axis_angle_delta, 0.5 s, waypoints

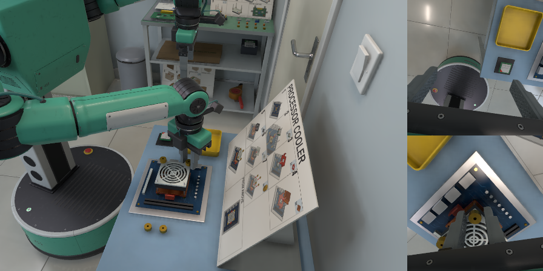R 679 -155 79, 1 -1 -100, 95 -31 1, 27. L 559 94 225, 0 0 -100, 26 -97 0, 110. Camera 909 -684 675, -26 71 -66, 93 37 4

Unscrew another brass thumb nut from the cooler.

right position: -0.1 0.0 -0.1; rotation: 0.00 0.01 1.00 10.8; gripper: 0.9
left position: 0.0 0.0 0.0
